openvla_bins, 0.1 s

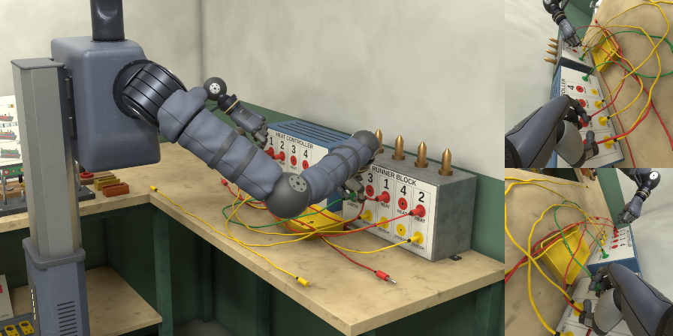R 264 85 1741, 37 79 49, -56 -23 79, 8, tips 17 30 107, 18 63 108, 6 44 74, -10 40 66, -21 39 59. L 14 -63 2065, 30 75 59, -75 -20 63, 7, tips 18 -31 107, 18 -63 108, 6 -43 74, -10 -40 66, -22 -39 60. Base. Camera 1542, 0 -96 -29

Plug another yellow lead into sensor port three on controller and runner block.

125 123 126 127 131 129 22 128 128 128 128 128 128 128 128 128 128 128 128 128 128 128 117 123 144 129 111 123 21 128 128 128 128 128 128 128 128 128 128 128 128 128 128 128 128 128 128
